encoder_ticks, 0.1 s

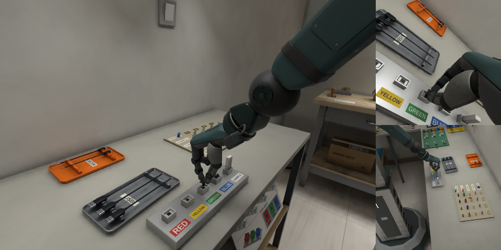R joints 97 11 131 1 0, 18 -458 60, 0 1 -100, -13 -99 -1, 0, tips 15 39 124, 16 55 125, 7 44 66. Torso joints 517. Base. Camera 360 -241 328, -74 -58 -35, -63 77 5
3153,2172,3543,2060,2049,0,15,39,124,16,55,125,7,44,66,517,0,0,2048

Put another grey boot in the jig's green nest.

3153,2176,3545,2054,2049,0,16,44,122,17,51,123,6,44,67,517,0,0,2048
